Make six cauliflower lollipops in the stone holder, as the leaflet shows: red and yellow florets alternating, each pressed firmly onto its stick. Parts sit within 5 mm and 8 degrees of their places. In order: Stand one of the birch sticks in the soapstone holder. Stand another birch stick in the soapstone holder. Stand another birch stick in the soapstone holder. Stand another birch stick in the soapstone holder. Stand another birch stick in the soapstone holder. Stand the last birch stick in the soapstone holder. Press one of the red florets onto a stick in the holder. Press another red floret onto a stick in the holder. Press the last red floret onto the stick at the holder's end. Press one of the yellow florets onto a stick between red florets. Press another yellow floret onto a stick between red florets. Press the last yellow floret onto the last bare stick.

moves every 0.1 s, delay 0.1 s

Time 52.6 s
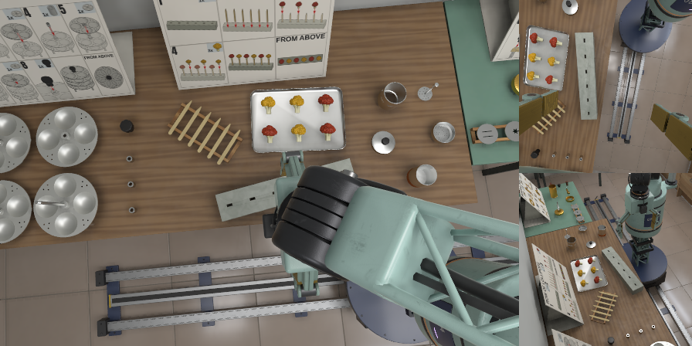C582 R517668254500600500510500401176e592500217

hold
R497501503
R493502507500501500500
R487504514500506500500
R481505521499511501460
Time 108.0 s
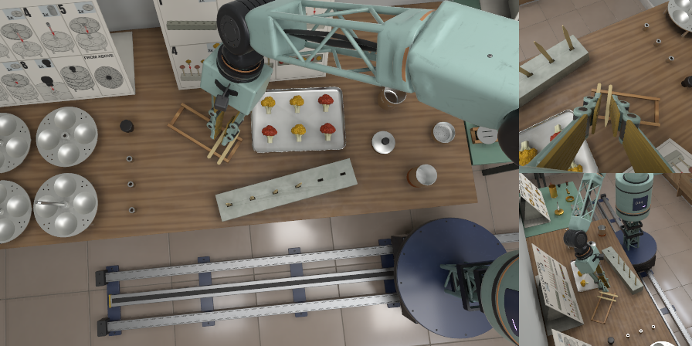C582 R477718310478591465414499552019e579578279

R494516504499500501500
R498508501
R499504501
hold
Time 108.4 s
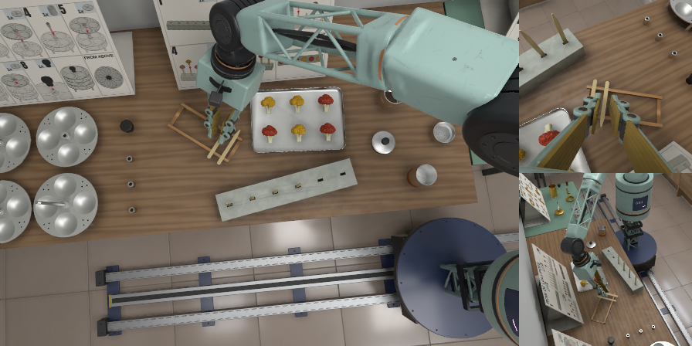C582 R474724312478590463414500551019e576588283

hold
R500506500
R500513500
R500521500
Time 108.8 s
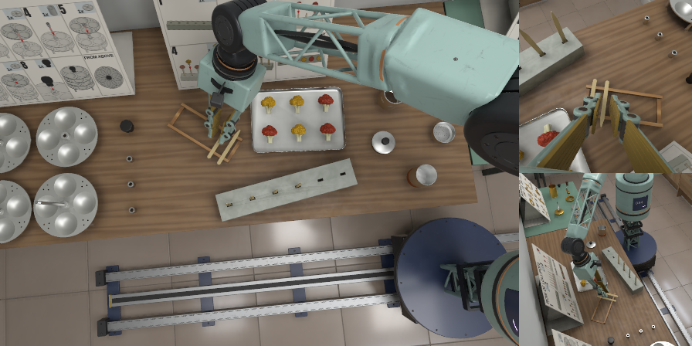C582 R474725312478591464414500552019e576588283

R500523500
R500519500500501500500
R500512501
R500504501
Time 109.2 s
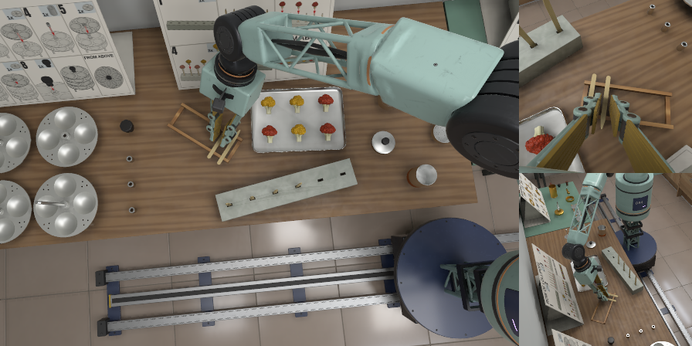C582 R474734312478590463415500552019e574594284

hold
R500500499
R500500499500500500488
hold
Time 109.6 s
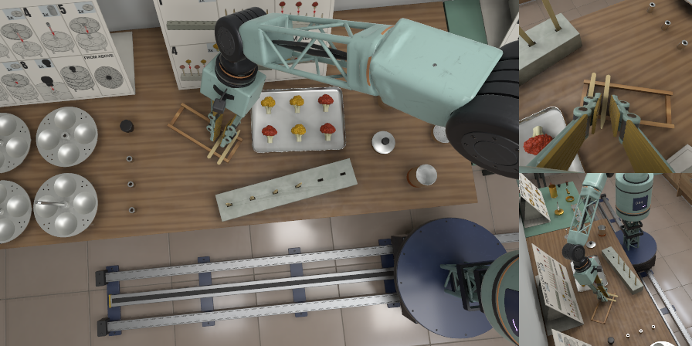C582 R474735312478590464415500552019e574594284

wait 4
R500500500500500500497
hold
hold
R500494500
R501486500501500501500
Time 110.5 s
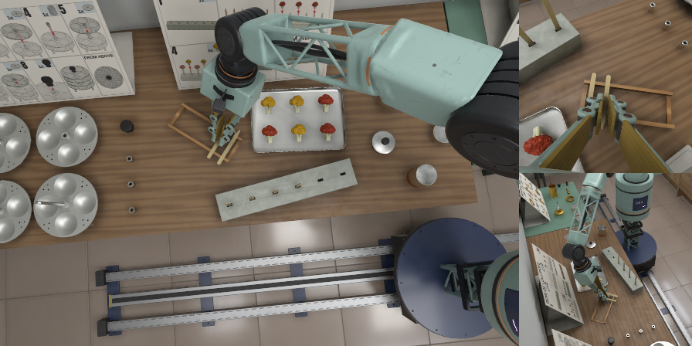C582 R474735312478590464415500552009e574594284

R505474498504501503500
R510465495506501506500
R515465491509502508500
R518473491511502508500
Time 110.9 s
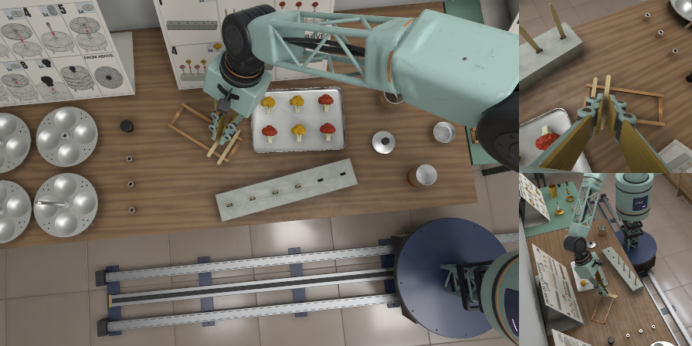C582 R476725310472591468415493553009e579581281

R521478488513502507500
R524480487516502505500
R527482485518501504500
R527485485518500502500
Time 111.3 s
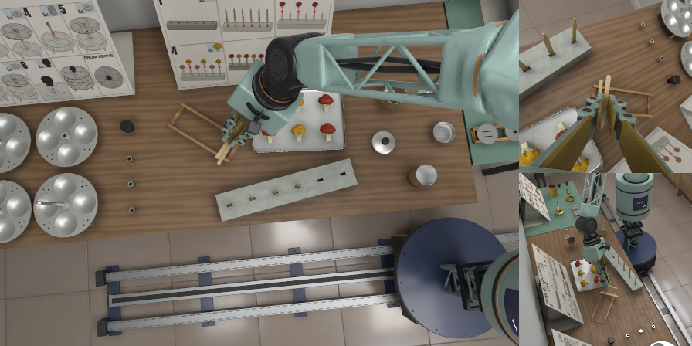C582 R485715306460591487420472553009e589555269

R527488486518500500500
R525490485518499499500
R525493485518498498500
R526496485519498497500
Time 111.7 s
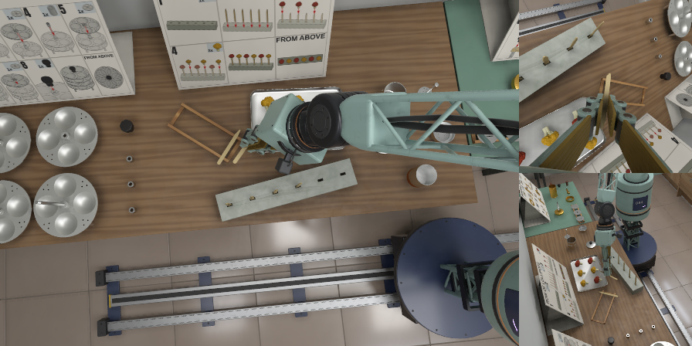C582 R497708300456589511421455543009e596539255

R527499485519498496500
R530504485519497496500
R528503488518497495500
R524501488518498493500
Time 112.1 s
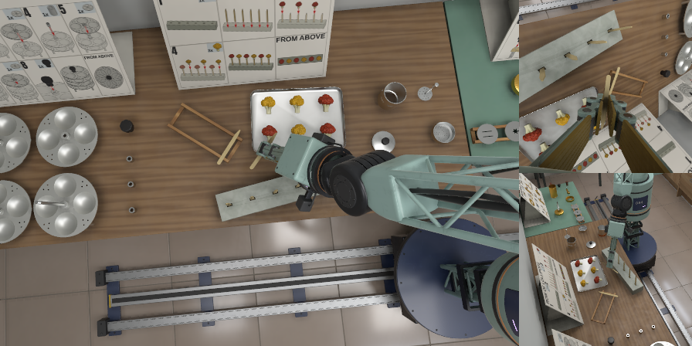C582 R507705294457584533419448526009e598532241

R522501489518498492500
R521501489518498492500
R520501489517498492500
R518502489517497491500
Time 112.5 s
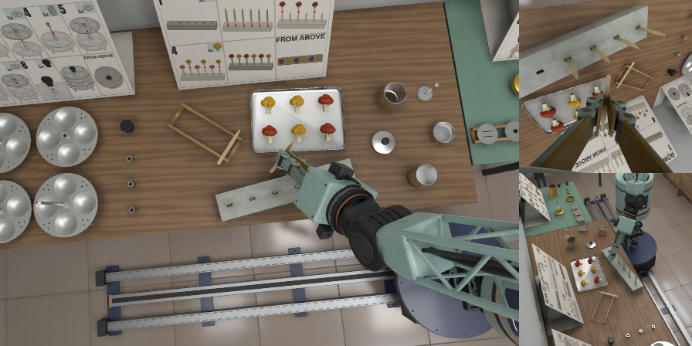C582 R518705289462576552413451509009e594531231

R517503489517497490500
R516503489517497490500
R515503490517498491500
R515504491517498491500
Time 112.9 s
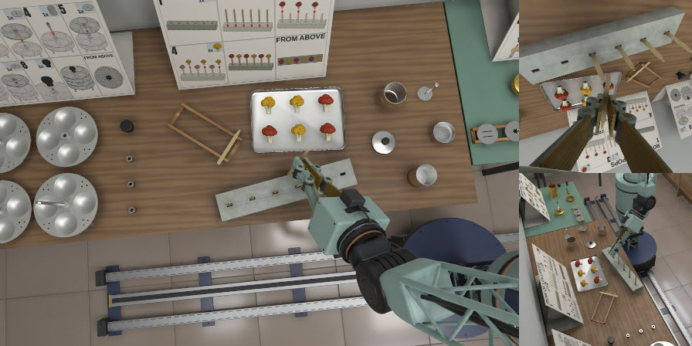C582 R527705285467567567408462492009e587535221

R514505490516497490500
R513506490516497489500
R514507491516498489500
R514509490514498490500
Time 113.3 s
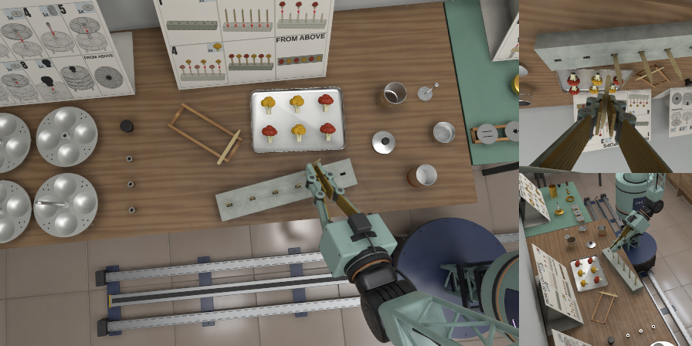C582 R535706281471554579404478480009e578543212

R513511490512498491500
R512514492509498492500
R507516494506499494500
R503513497503500496500
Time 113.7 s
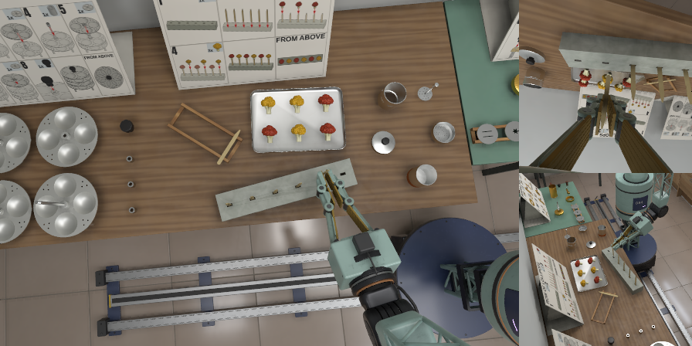C582 R541710277474544586404496473009e568554204

R500509498
hold
hold
hold
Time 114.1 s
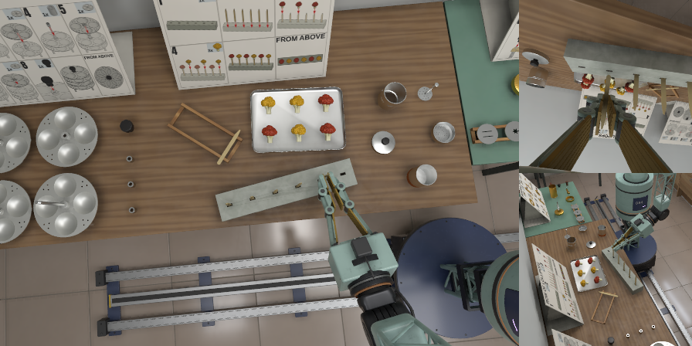C582 R542713276476542587404500473009e564559203

R500501500
R500505500
R500508500
R500510500
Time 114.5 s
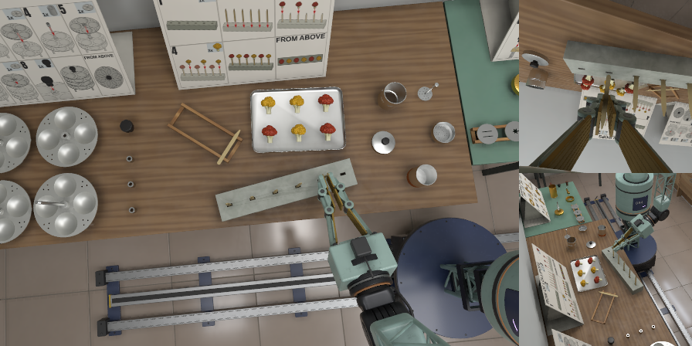C582 R542715276476543587404500473009e564560203

R500510500
R500514500
R500518500
R500516500
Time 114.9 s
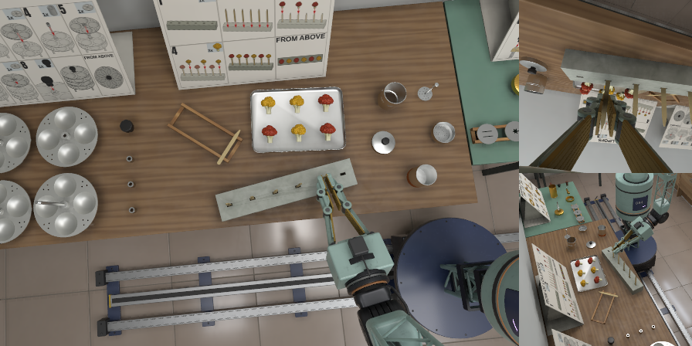C582 R542720276476543587404500473009e561565203

R500511500
R500506500
hold
hold
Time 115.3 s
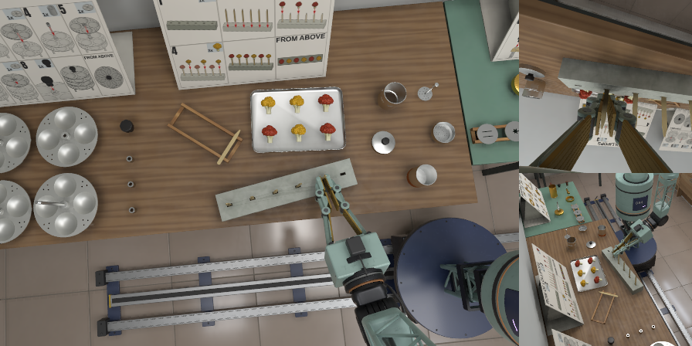C582 R542724276476542587404500473009e557570203

R500500500
hold
hold
R500500500500500500500
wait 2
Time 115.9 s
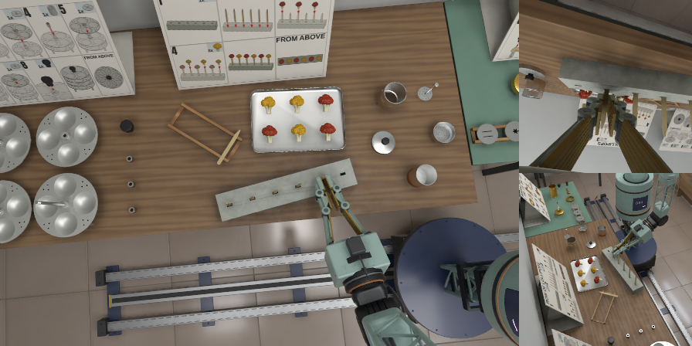C582 R542724276476542587404500473009e557570203

hold
hold
R500500500500500500510
hold
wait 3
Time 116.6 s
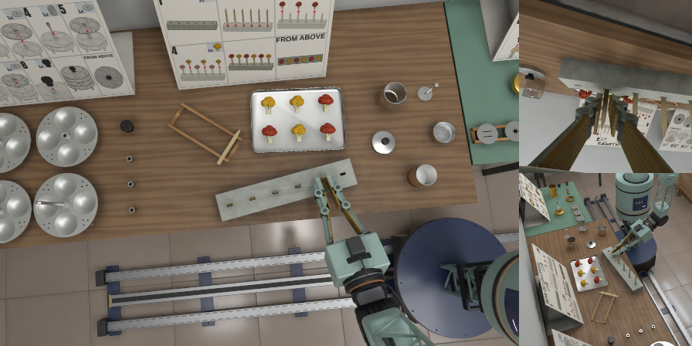C582 R542724276476542587404500473019e557570203

hold
hold
hold
hold
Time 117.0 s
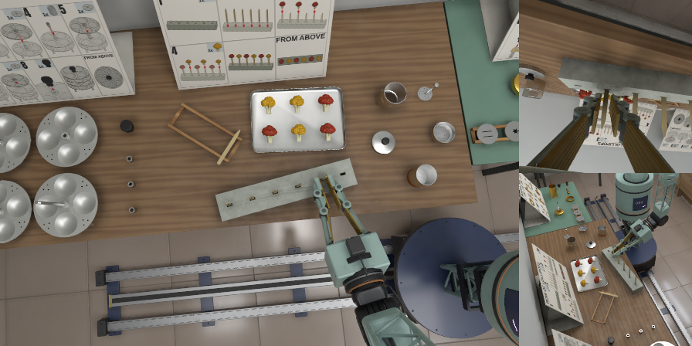C582 R542724276476542587404500473019e557570203

R501496496499499500500
R502490492
R502478490496499503500
R500471491493500506500
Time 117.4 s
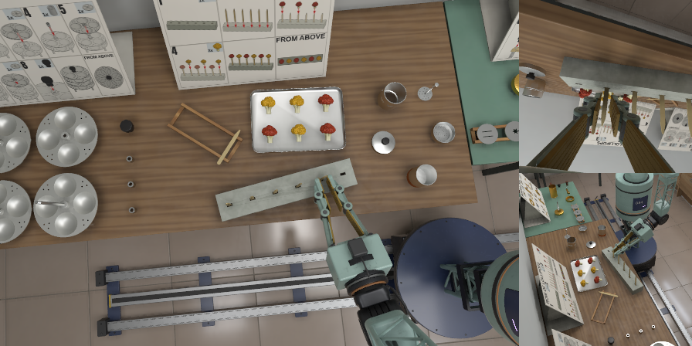C582 R543722275475543587404499472019e559568202

R498470495489502508500
R495475498486503509500
R493479501484504509500
R491481502484504510500
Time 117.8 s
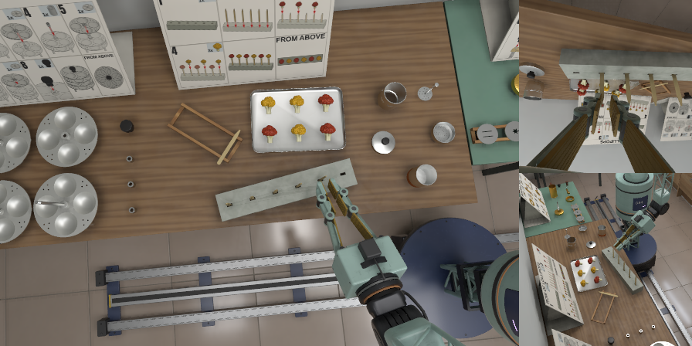C582 R542710272471552581404485475019e572549204

R488484504484504510500
R486486505483504510500
R484488507483504509500
R482490509483504509500
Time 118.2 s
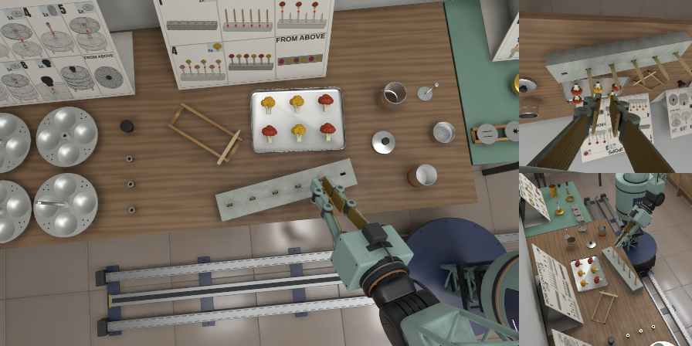C582 R537703273468564570407466488019e588533211

R481493510483504508500
R480494511483504508500
R478496512482504508500
R478498513482503507500
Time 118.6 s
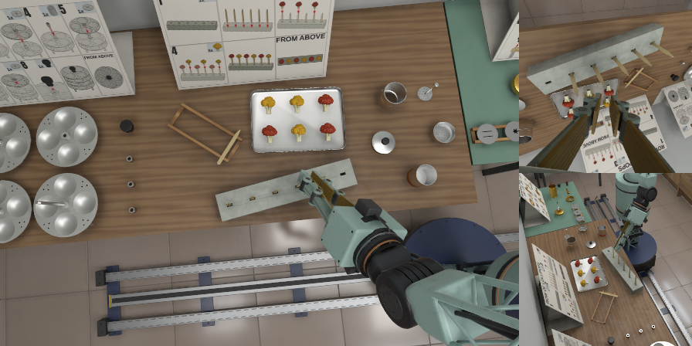C582 R529700277464575556411455504019e598526220

R477500514482503506500
R476501515481503506500
R475503515481503505500
R475504516481503504500
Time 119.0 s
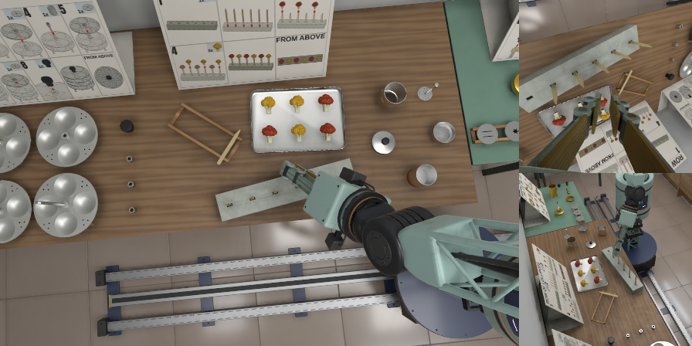C582 R519700283461584538416451522019e603524231

R474505516481502503500
R473505517480502502500
R469503518480501501500
R469506518481501499500
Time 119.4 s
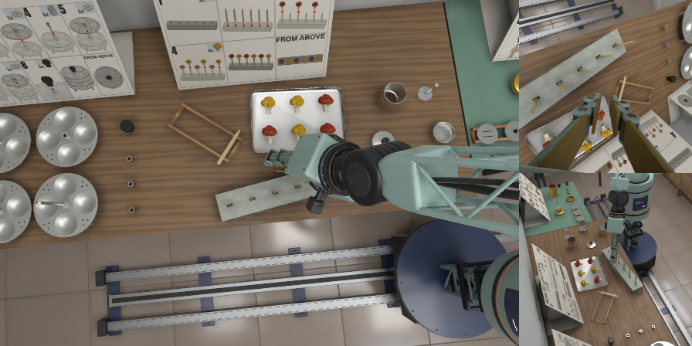C582 R510704289459590516420456540019e602530245

R469510518481500499500
R471513518481500498500
R471517519481499497500
R471519518482498496500
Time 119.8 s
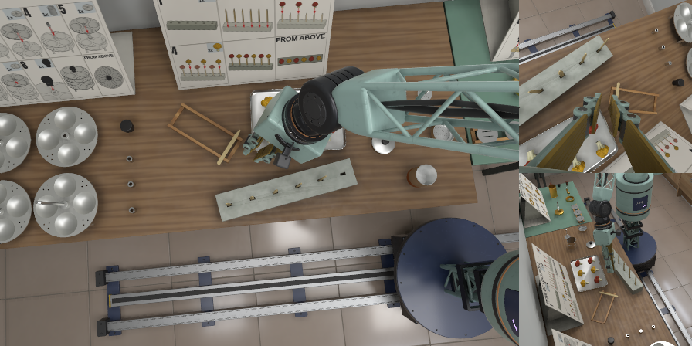C582 R497707297464593492418473551019e596542260

R473522518484498495500
R476523516486498495500
R480524514490498496500
R484525511494499498500
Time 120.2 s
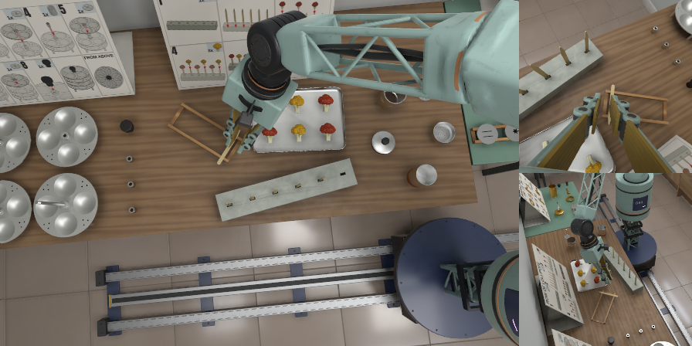C582 R486715304475592470415494553019e585566275

R489520507497500500500
R495515503
R499507501
hold
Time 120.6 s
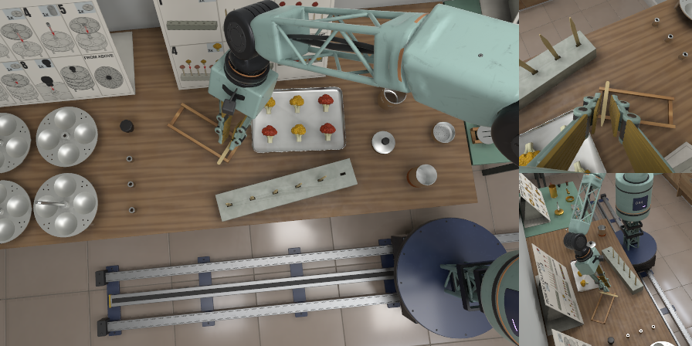C582 R481723307479591464414501552019e579581281

R499501500
R499501500500500500500
hold
R500500500
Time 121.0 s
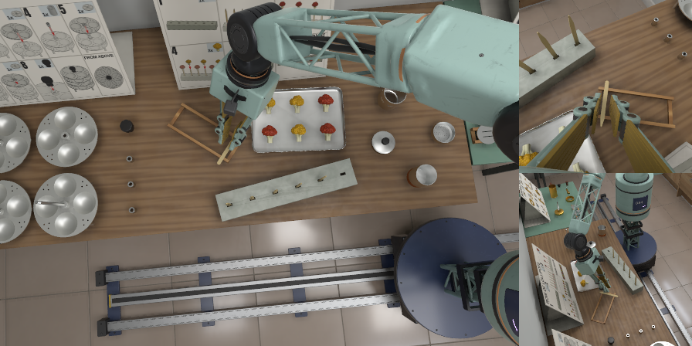C582 R481724307478591464415500552019e579580281

R500500500
R500505500
R500511500
R500518500
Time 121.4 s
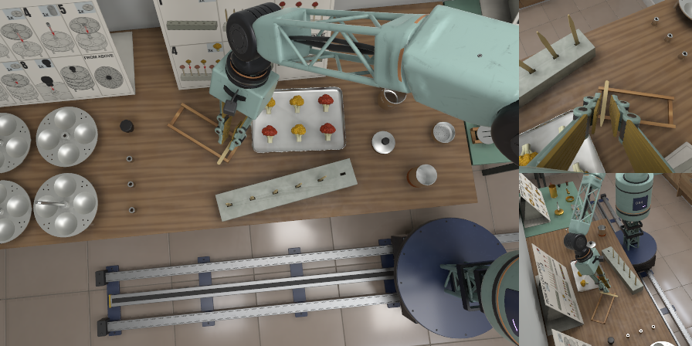C582 R481725307478591464415500552019e579581281

R500522500
R500520500
R500512500
R500506500
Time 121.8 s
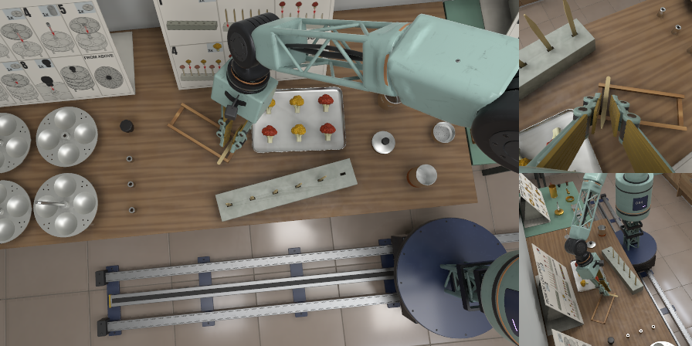C582 R481733307478591464414500552019e577586283

hold
hold
R500499500500500500488
hold
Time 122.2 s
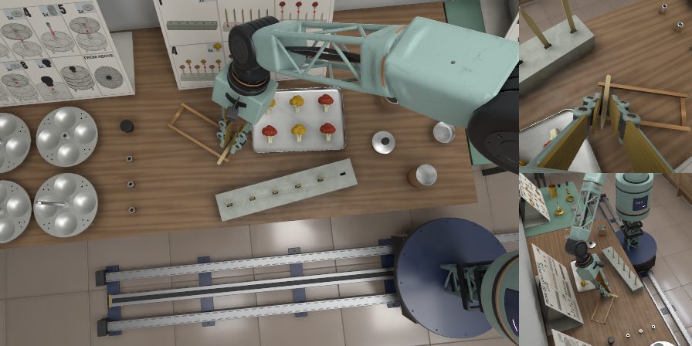C582 R481735307478591464415500552019e577587283

hold
hold
hold
hold
R500494500500500501497
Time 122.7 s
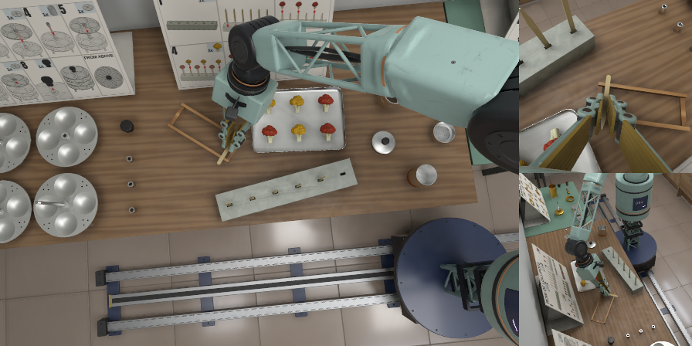C582 R481735307478591464415500552009e577587283

R501485500501500501500
R506472499503501503500
R510463496506502505500
R515460495509502506500
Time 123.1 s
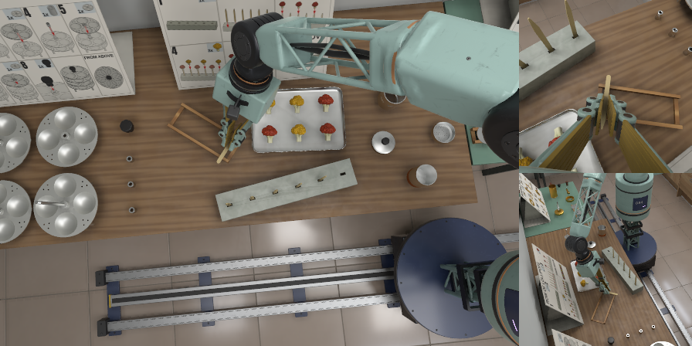C582 R482729307476591465415497552009e579580281

R518464493512502506500
R520469492513502506500
R524468491515502506500
R527469491516502505500
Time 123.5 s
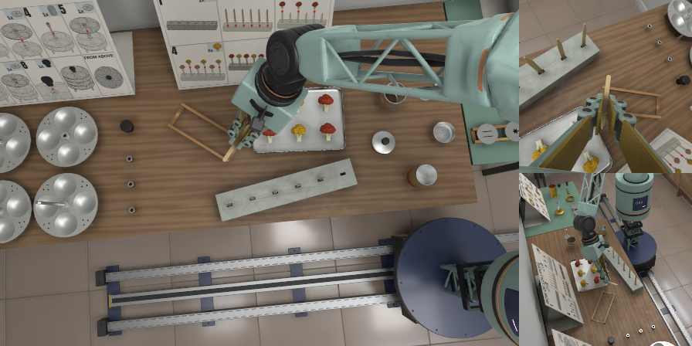C582 R489713304464591481418479554009e591555271

R530470489517502503500
R531472488518501502500
R531474487519500501500
R533477487519500500500
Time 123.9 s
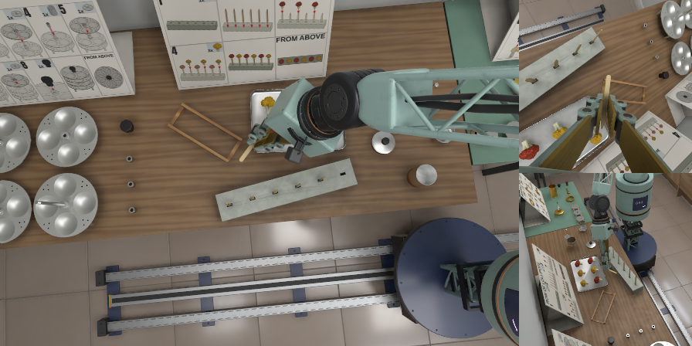C582 R502700301456589505423459548009e603534256

R534481486519500498500
R537486486519499498500
R540493486519498497500
R539494488519499496500
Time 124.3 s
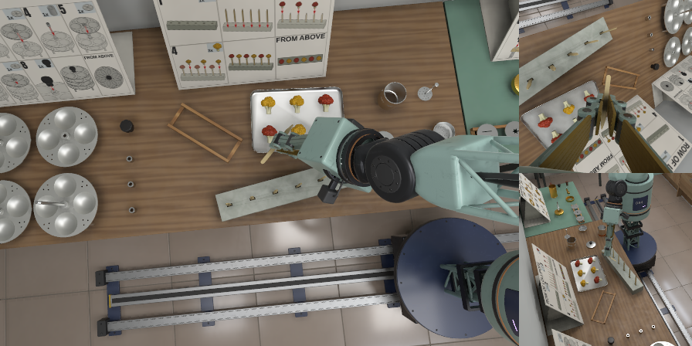C582 R516689295455584530423446534009e613520239

R537495488519499494500
R535496488518499492500
R533499489518498491500
R532502489518498490500
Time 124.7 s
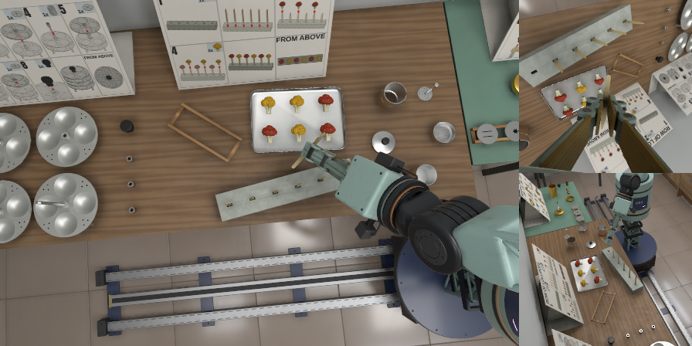C582 R532685289457576550419444516009e616515228

R530506490517498490500
R526511490516498489500
R523515491516498488500
R519518492516497487500
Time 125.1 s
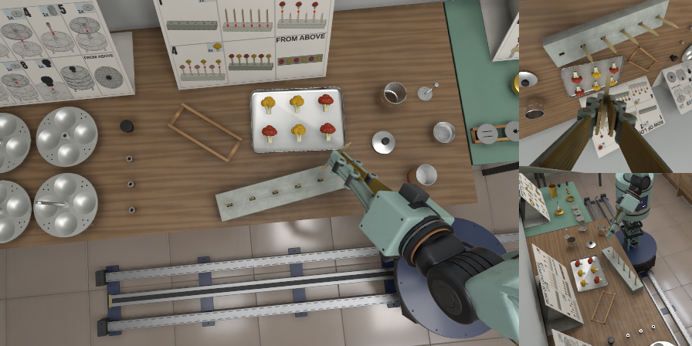C582 R546687285463567565412453498009e610517221

R516521493515497487500
R513524494515497488500
R510526495515497488500
R506526496515497488500
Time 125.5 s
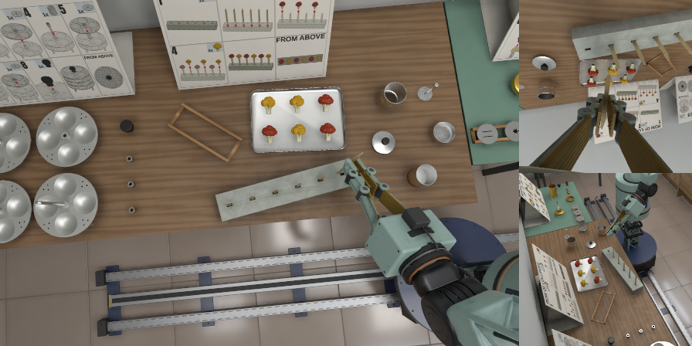C582 R554694282470557576406471484009e593529215

R505527497514497488500
R503528497512497489500
R502529498509498491500
R500525499507499494500
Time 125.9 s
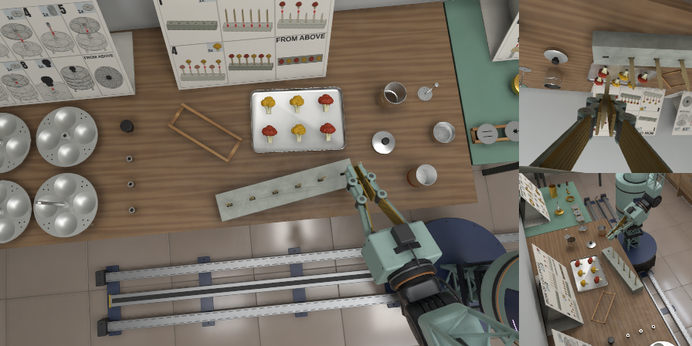C582 R557705281474546585404492474009e573548210

R500518500504500496500
R500511500
R500505499
hold
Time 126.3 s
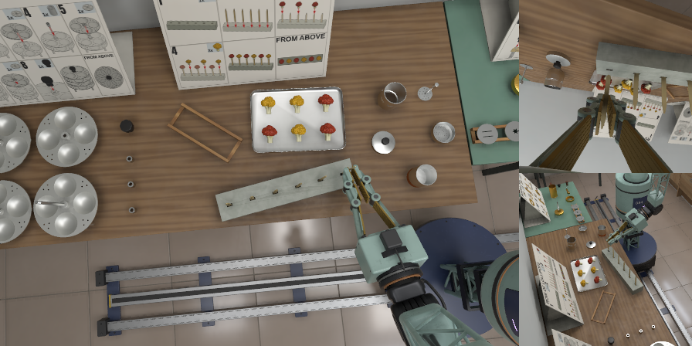C582 R557713281476542588404500473009e564560208

hold
hold
R500504500
R501508500
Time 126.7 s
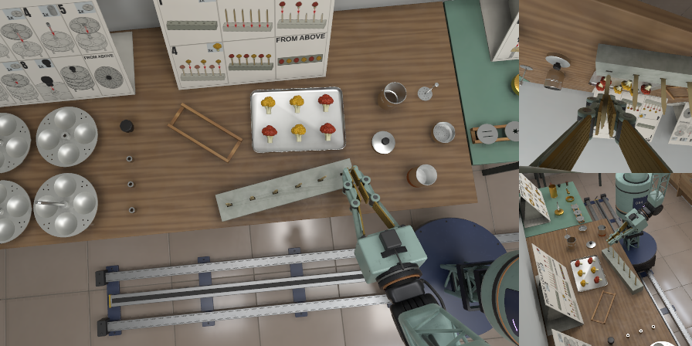C582 R557713280476542587404500473009e564560208

R500510500
R500511500
R500515500
R500517500
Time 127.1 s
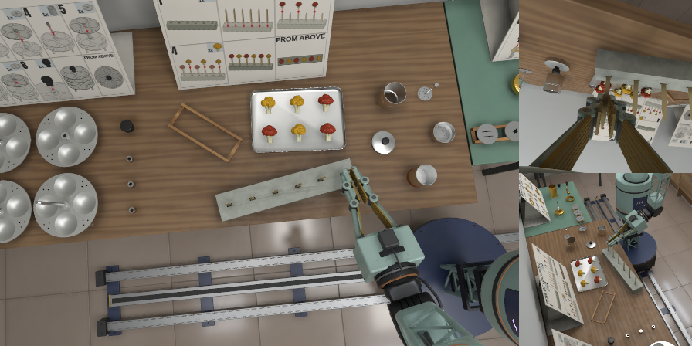C582 R557717281476542587404500473009e561565208

R499515500
R500511500
R500506500
hold
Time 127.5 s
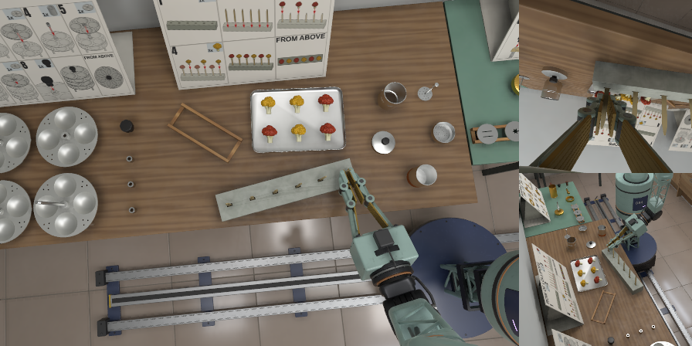C582 R557724281476542588404500474009e557572209

hold
R500501500499500500510
hold
hold
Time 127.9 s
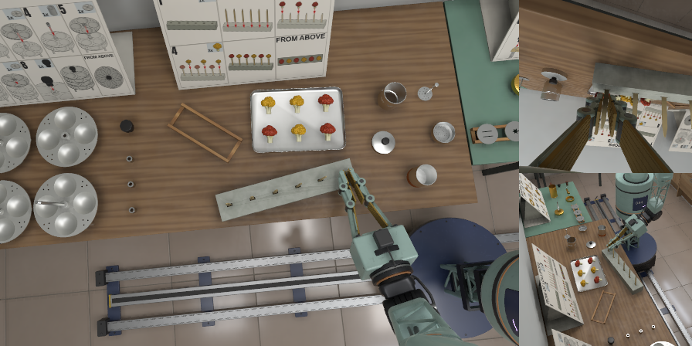C582 R557724281476542587404499474017e557572209

hold
hold
hold
R501495495500499499500
R502488491500498500500
